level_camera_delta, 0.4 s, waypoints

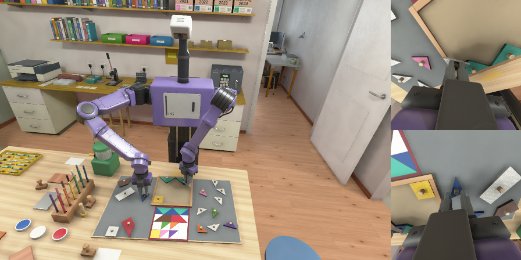R -240 856 782, 0 100 0, -100 0 2, 23. L -7 842 860, 0 100 0, -77 0 64, 10. Base. Camera 907, 2 51 86, 100 -4 0

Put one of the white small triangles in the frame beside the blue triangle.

R499501498499499501500 L499500501500502500498 B500500500
